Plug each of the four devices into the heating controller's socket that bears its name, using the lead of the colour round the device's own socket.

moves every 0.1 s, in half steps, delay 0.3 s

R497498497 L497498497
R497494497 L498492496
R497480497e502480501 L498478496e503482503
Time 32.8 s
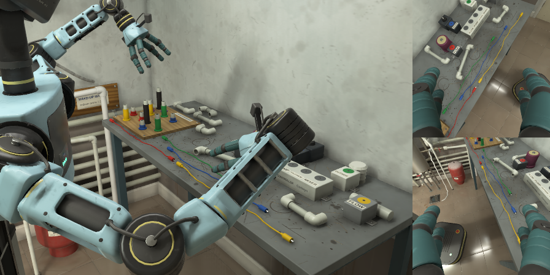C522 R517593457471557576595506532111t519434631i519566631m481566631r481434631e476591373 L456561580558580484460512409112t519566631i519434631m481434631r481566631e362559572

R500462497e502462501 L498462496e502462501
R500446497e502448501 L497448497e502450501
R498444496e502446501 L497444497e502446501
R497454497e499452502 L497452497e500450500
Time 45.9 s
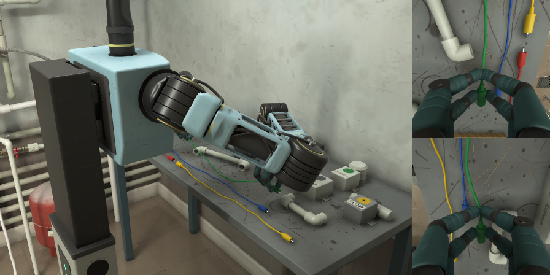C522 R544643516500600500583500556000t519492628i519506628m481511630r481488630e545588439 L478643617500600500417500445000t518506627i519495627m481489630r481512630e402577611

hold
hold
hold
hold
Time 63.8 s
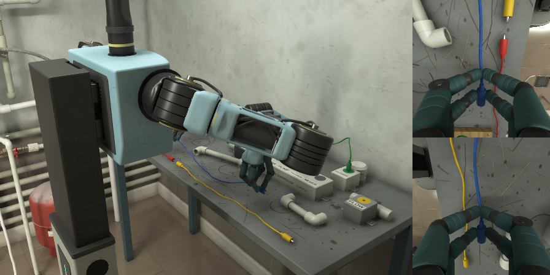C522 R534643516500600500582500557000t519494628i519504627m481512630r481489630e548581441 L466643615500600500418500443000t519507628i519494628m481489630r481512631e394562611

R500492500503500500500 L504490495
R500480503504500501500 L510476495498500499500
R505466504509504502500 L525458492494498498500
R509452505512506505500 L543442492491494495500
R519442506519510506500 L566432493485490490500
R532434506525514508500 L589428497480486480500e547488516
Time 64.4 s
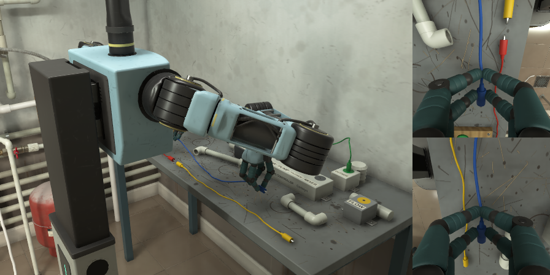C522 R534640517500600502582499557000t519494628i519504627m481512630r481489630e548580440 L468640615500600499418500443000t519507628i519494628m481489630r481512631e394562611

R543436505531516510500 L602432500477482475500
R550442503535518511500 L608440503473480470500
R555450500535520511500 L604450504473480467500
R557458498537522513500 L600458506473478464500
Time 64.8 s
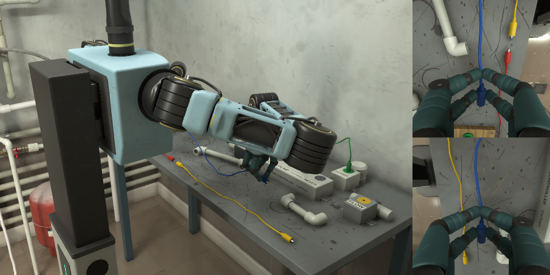C522 R538632518497599512585496552000t519494628i519504627m481512630r481489630e548577434 L478631614507599491421500439000t519507628i519494628m481489630r481512631e400561613

R558464497537522513500 L597464506474478462500
R559468495537522513500 L596472508476476464500
R559470495537522513500 L596476508476476464500
R560474494537522513500 L597480506476476464500
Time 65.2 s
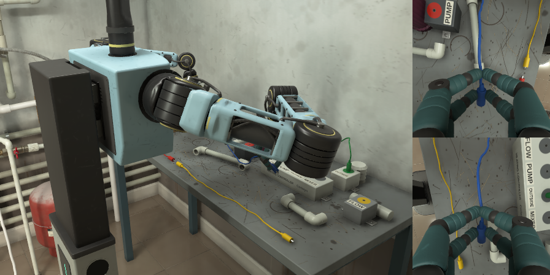C522 R548623519492594534592493539000t519494628i519504627m481512630r481489630e546574424 L498622615529593477430504428000t519507628i519494628m481489630r481512631e407561614

R562478495538524511500 L595482505476474464500
R562482495538524511500 L597484503476474464500i500534471
R562484495541524511500 L598488502477472465500
R562488495541526511500 L599492498479472463500e544522498
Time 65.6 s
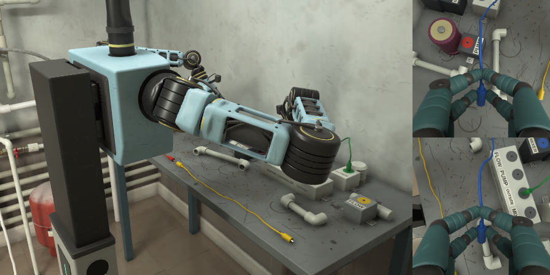C522 R558619519491584554596494526000t519494628i519504627m481512630r481489630e542572415 L514618616549582470441506419000t519506628i519495628m481489630r481512631e413563615

R561490496541526511500 L599496495480470465500
R559494498539528510500 L599498492480470468500
R557496498539528507500 L597502488482468469500
R554500501540530505500 L595504484482468469500
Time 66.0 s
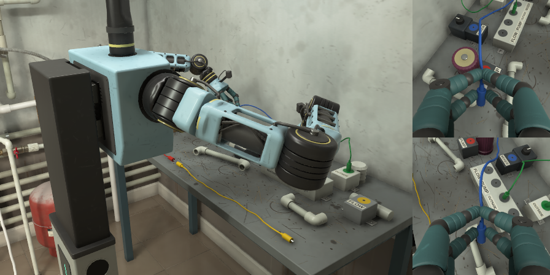C522 R567616519494571570599496513000t519494628i519504627m481512630r481489630e539572410 L529616616566568469453505412000t519506628i519495628m481489630r481512631e420566615

R549504505539532504500 L592506478483468470500
R545508506538534501500 L589508473485468471500
R538512511535536499500 L585510467488468471500
R531516516534536497500 L579514462489470473500
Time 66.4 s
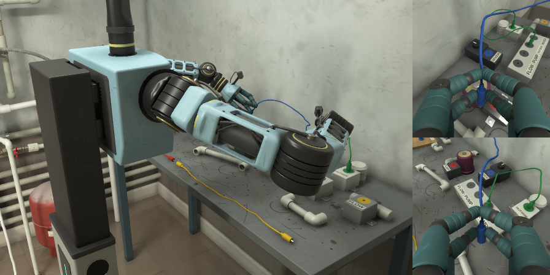C522 R577616520505552585600500495000t519494628i519504627m481512630r481489630e537574408 L548616614583551476471501404000t519506628i519495628m481489630r481512631e428572613

R525520524531538495500 L575518458492470472500
R518524528531538492500 L570524455495472472500
R511526530527540489500 L564526452498474472500
R506528534527540486500e501548535 L559528445501476472500e559550455
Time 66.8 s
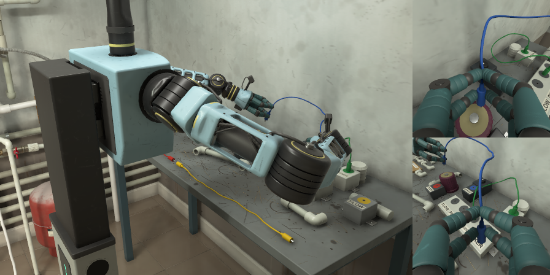C522 R583617522520537591597502478000t519494628i519504627m481512630r481489630e535579408 L561617610591538486486497401000t519506628i519495628m481489630r481512631e437576610

R501532535526540485500e499558544 L555532444502476470500e558562444
R497536537523540483500 L552538442503476471500e557572433
R496540536519538484500 L547542445505480473500e558570426
R494540532514532486500 L541544451504484477500
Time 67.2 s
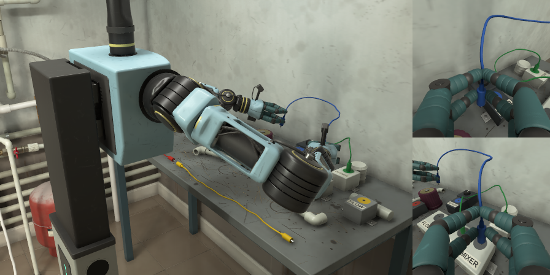C522 R586621527542521589590501457000t519494628i519504627m481512630r481489630e535586413 L572620603597523498499496400000t519506628i519495628m481489630r481512631e447583604

R495538525512526489500 L532544462503488481500
R496532517508520491500 L522540474502492486500
R497524513505514494500 L511530483
hold
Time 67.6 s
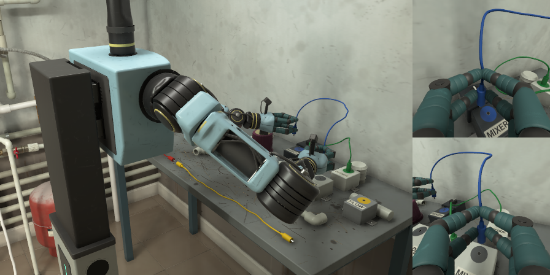C522 R587628532560508580580500440000t519494628i519504627m481512630r481489630e533597421 L581627595599509509510498400000t519506628i519495628m481489630r481512631e456593592

hold
L496502499501500498500
hold
hold
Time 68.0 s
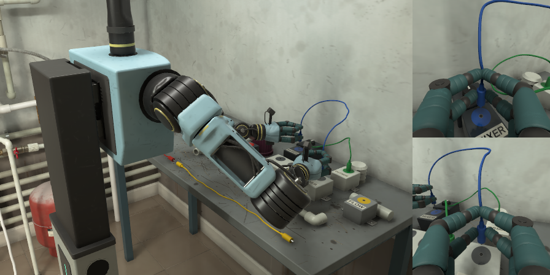C522 R587631534566503575575499434000t519494628i519504627m481512630r481489630e532601424 L583631593599504512512498401000t519506628i519495628m481489630r481512631e459595587

hold
hold
hold
R496498499 L496496499
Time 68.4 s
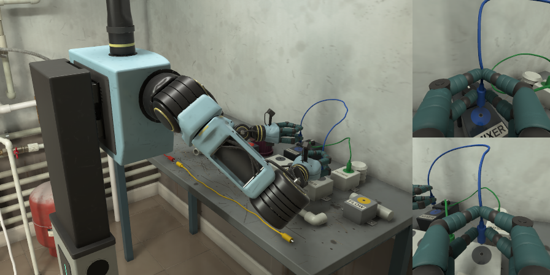C522 R587632534566503575575499434000t519494628i519504627m481512630r481489630e532601425 L583632593599504512512498401000t519506628i519495628m481489630r481512631e460595587

R494498500 L494496500
hold
hold
hold
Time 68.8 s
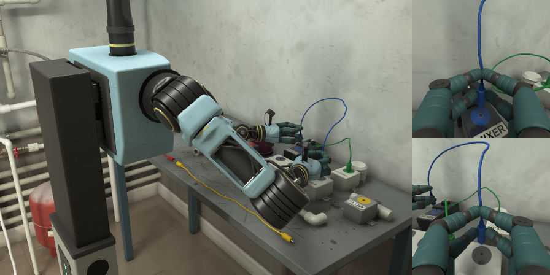C522 R587631534566503575575499434000t519494628i519504627m481512630r481489630e532601425 L583632593599504512512498401000t519506628i519495628m481489630r481512631e459595587

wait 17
R498500499 L496500499
R498510496 L497510497
R498518496 L498520496
R497526497 L498530496
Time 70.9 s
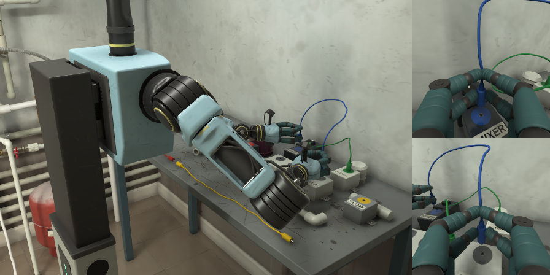C522 R587632535566503575575499434000t519494628i519504627m481512630r481489630e532601425 L583632593599504512512498401000t519506628i519495628m481489630r481512631e459595587

R497528497 L497534497
R498530499 L496538499
R497530500 L496536499
R497528500 L497536497
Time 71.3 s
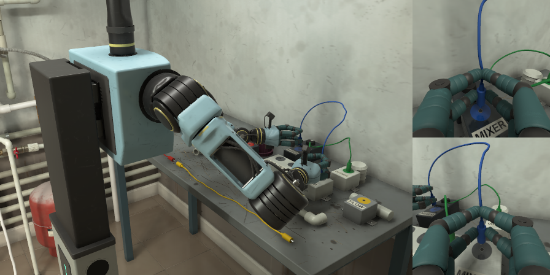C522 R587636534566503575575499434000t519494628i519504627m481512630r481489630e531602425 L583637593599504512512498401000t519506628i519495628m481489630r481512631e461596584

R499528502i500467473 L498534499
R503528503 L500528500
R503502503500500500500 L503502503500500500500
L500502503
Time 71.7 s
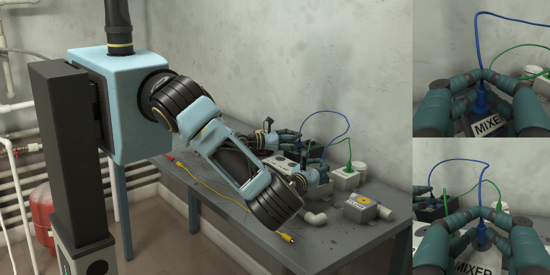C522 R586639534566502575575499434000t519494628i519504627m481512630r481489630e531604427 L583639592599502512512498401000t519506628i519495628m481488630r481512630e465597578

L500502503499500502500
hold
R500494500500500500500
hold
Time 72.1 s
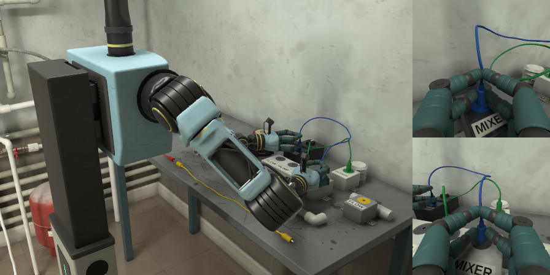C522 R587639534566502575575499434000t519494628i519504627m481512630r481489630e530604427 L583639593599502512512498401000t519506628i519495628m481489630r481512631e464597579

hold
hold
hold
R499496502
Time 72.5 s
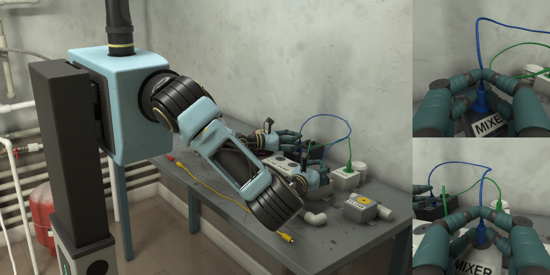C522 R587639534566502575575499434000t519494628i519504627m481512630r481489630e530604427 L583639593599502512512498401000t519506628i519495628m481489630r481512631e464597580

hold
hold
hold
hold
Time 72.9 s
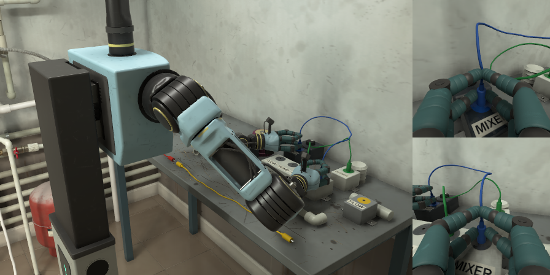C522 R587639534566502575575499434000t519494628i519504627m481512630r481489630e530604427 L583639593599502512512498401000t519506628i519495628m481489630r481512631e464597580

hold
hold
hold
hold
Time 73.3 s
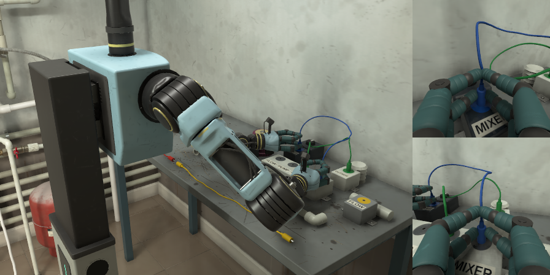C522 R587639534566502575575499434000t519494628i519504627m481512630r481489630e530604427 L583639593599502512512498401000t519506628i519495628m481489630r481512631e464597580

hold
hold
hold
hold
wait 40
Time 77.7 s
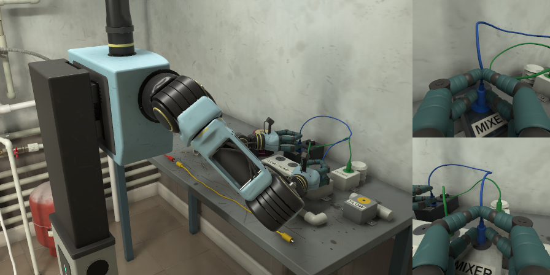C522 R587639534566502575575499434000t519494628i519504627m481512630r481489630e530604427 L583639593599502512512498401000t519506628i519495628m481489630r481512631e464597580

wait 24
R499500502
hold
hold
hold
hold
hold
Rt499522485i500468473
hold
Rt500523485i500467473
hold
hold
hold
hold
Rt500494504i500509504m500500501r500499501 Lt500479486i500532474m500540470r500459469
Rt500487504i500515504m500508501r500491501 Lt500481489i500529479m500537475r500462474
Rt500486503i500516504m500510501r500489501 Lt500488493i500520487m500528483r500471482
Ri500512502m500509500r500489500 Lt500502500i500501498m500509495r500491495
Rm500504500r500496500 Lt500513503i500487503m500494500r500506500
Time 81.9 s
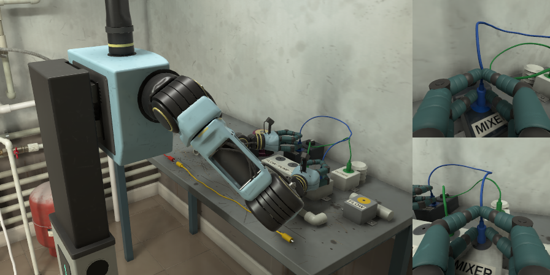C522 R587639534566502575575499434008t519487631i519511630m481516631r481485631e530604427 L583639593599502512512498401000t519506628i519495628m481488630r481512631e464597580

Rm500500499 Lt500515503i500484503m500491501r500508500
Rr500502500 L497500500t499513503m500490501r500508501
Rm500499500 Lt500505501i500493502m500494501r500505501
Lm500498500r500501500
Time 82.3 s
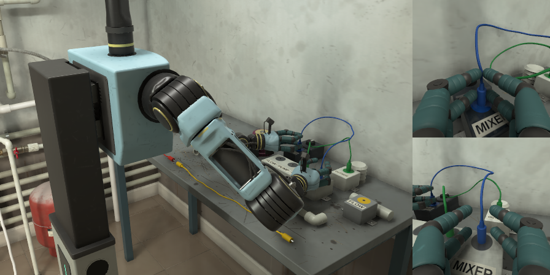C522 R587639534566502575575499434023t519480631i519520631m481521631r481478631e530604428 L583640593599503512512498401013t519516630i519487630m481485630r481516630e464597579

Lt500499500
Lm500501500
R497498497 L494498498
R491490489496496502500 L481492497500502503500i500500499
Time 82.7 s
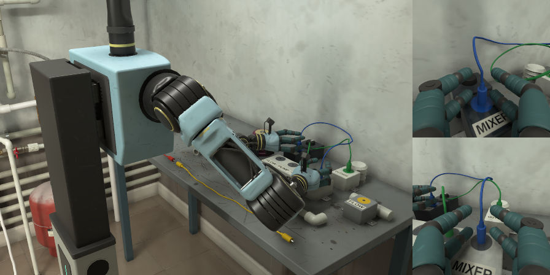C522 R587639534566502575575499434024t519480631i519520631m481521631r481480631e530604427 L583640593599503512512498401025t519521631i519480632m481479631r481520631e464597580

R483482477492492504500 L463484497503502505500
R473476467485486508500 L440478496505506510500
R467474462481480510500 L424472493505510512500
R465476457477474512500 L414472490506514518500
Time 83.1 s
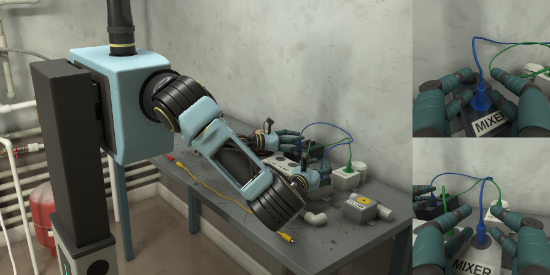C522 R586638532564505576577498436024t519480631i519520631m481521631r481480631e531602425 L580639593599505511511499401024t519520631i519480631m481480631r481520631e461597584

R467478456474468512500 L411474487506518521500
R468482457473464514500 L411478487507522522500
R472484458471462512500 L413482489507526522500
R476486461471460512500 L417484493506528524500
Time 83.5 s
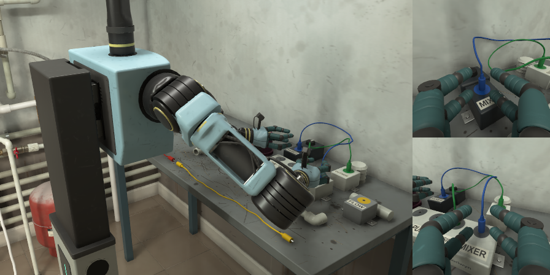C522 R581635526554517582584496446024t519480631i519520631m481520631r481480631e532592414 L569636592599513506506502400024t519520631i519480631m481480631r481520631e446596597

R477488462471460512500 L419486494506528524500
R479490463471460512500 L420488495505528525500
R479492463470460511500 L422490496506530526500
R480492465470460511500 L420492498506530526500
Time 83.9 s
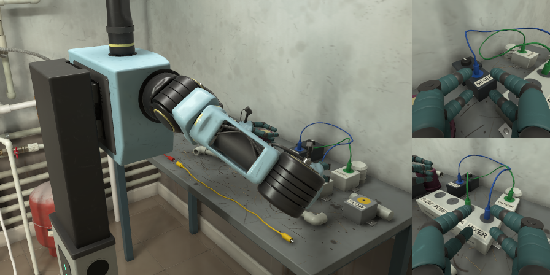C522 R576633519531536588595495468024t519480631i519520631m481520631r481480631e533581407 L554634590596527491489506401024t519520631i519480631m481480631r481520631e434587607

R480494465468462510500 L422492499506530526500
R479494466467464508500 L421492501507530529500
R477494465465466507500 L421492501507530529500
R474496465462466505500 L419494500508530531500
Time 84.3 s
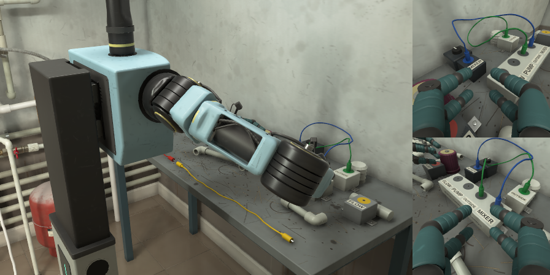C522 R572633514510552585599497490024t519480631i519520631m481520631r481480631e534575404 L541633589588541478472507404024t519520631i519480631m481480631r481520631e426577612

R474496465461468503500 L418496498511530530500
R472496465459470502500 L419496497514528530500
R470498464459472499500 L417498495515528531500
R467498464457474498500 L416500494517526533500
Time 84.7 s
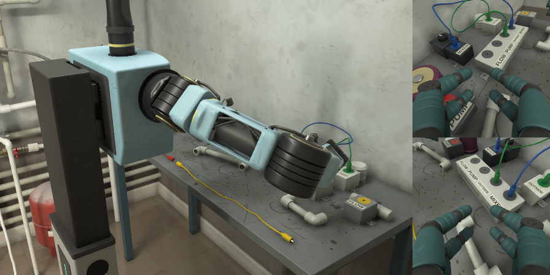C522 R568633508493568573600500509024t519480631i519520631m481520631r481480631e535571404 L528632588576556467456507411024t519520631i519480631m481480631r481520631e419568615

R466500463457474495500 L414502493520524532500
R464500459455476494500 L414504490523522532500
R462502458457476492500 L413506489526522535500
R461506456458478491500 L414508487527522536500
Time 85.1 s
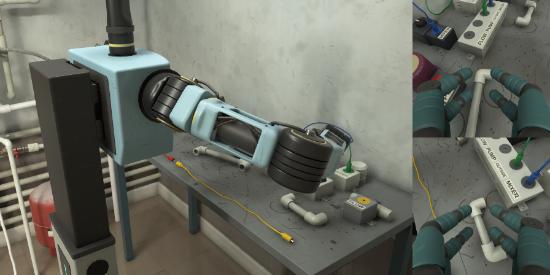C522 R563633502486582556598502522024t519480631i519520631m481520631r481480631e536570406 L516632587562569463444506417024t519520631i519480631m481480631r481520631e413562615

R461508456459478489500 L414510487530520536500
R461512454462480486500 L417512487533518536500
R462514452465480486500 L417514487533518536500
R463516451469482484500 L418516488533518536500
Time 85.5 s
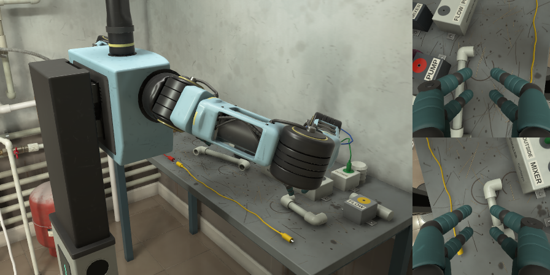C522 R557634494485594530594504535024t519480631i519520631m481520631r481480631e537569407 L500634585541585469432506427024t519520631i519480631m481480631r481520631e408558615

R465520449470482485500 L421522488533516536500
R466526450475482484500 L425526489534516534500
R469530453476484485500 L430532490532516533500
R474534460482486487500 L441536492529514530500
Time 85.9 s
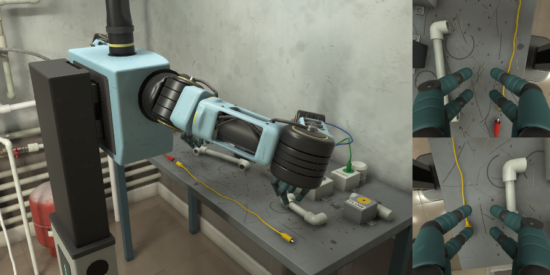C522 R551637485491599512590503544024t519480631i519520631m481520631r481480631e537569406 L487637583521596482424505435024t519520631i519480631m481480631r481520631e407556614

R480536468488488490500 L454538495525512526500e540510505
R487534478491490492500 L470536495517510520500
R492528488 L481530497512508513500
R494518495497496497500 L488520498
